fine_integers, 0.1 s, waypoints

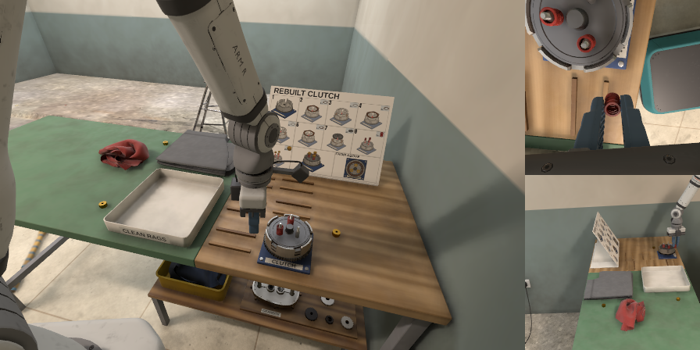R 360 -261 936, 1 -1 -100, -100 9 -1, 15. Base. Camera -28 -242 1333, 82 -7 -57, -7 -100 3
35978,-26111,93608,21128,-23231,180,1537,0,0,0

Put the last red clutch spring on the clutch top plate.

36126,-32271,95717,17660,-25968,150,26,-1,-1,0
